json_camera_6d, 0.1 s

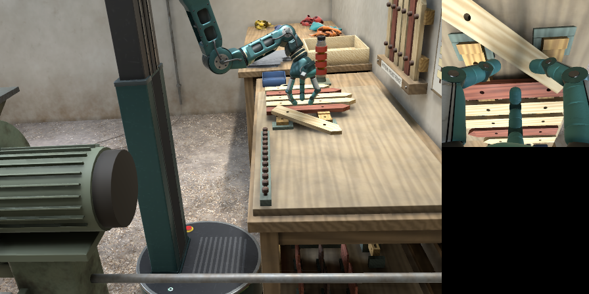R 303 -175 1566, 8 89 44, -78 -22 58, 45, tips 0 -31 152, 26 15 152, -26 15 152. Base. Camera 1401, -9 -91 -42
{"arm": {"position": [0.303, -0.175, 1.566], "rotation": [-0.618, 0.391, -0.683, -0.782, -0.216, 0.584], "gripper": 0.045, "thumb": [0.000, -0.031, 0.152], "index": [0.026, 0.015, 0.152], "middle": [-0.026, 0.015, 0.152]}, "base": [0.000, 0.000, 0.000]}

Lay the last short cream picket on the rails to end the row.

{"arm": {"position": [0.304, -0.167, 1.559], "rotation": [-0.707, 0.377, -0.598, -0.704, -0.290, 0.649], "gripper": 0.077, "thumb": [0.000, -0.048, 0.153], "index": [0.042, 0.024, 0.152], "middle": [-0.042, 0.024, 0.152]}, "base": [0.000, 0.000, 0.000]}
